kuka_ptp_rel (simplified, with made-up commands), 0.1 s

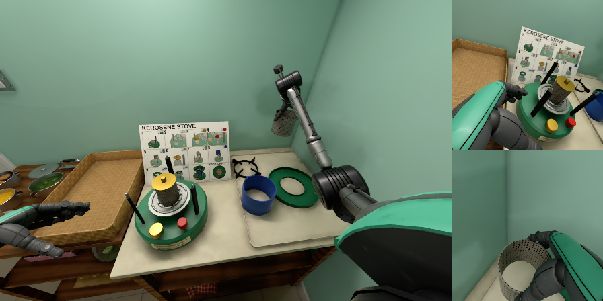R joints 48 36 -3 83 -5 -101 88, 577 -535 321, 46 -6 -89, -14 -99 -1, 94, tips 6 0 125, 29 110 122, 1 108 126, -13 118 115, -29 115 94. L joints -2 31 20 120 81 -82 26, 401 219 241, -15 -79 -59, -99 11 10, 96, tips 15 12 123, 21 -106 124, 4 -106 125, -13 -107 122, -28 -104 102. Torso joints 329. Base. Head -23 35. Camera 102 -35 600, 73 -33 -60, -40 -92 2

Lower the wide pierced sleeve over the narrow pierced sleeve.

R: PTP_REL {A1 -0.40, A2 -0.64, A3 0.52, A4 -0.42, A5 -0.75, A6 0.50, A7 -0.31}
R: GRIP(79.0)
L: PTP_REL {A1 -0.61, A2 -0.60, A3 -0.60, A4 -0.84, A5 -0.58, A6 0.64, A7 -1.21}
SET_torso({t1 8.9})
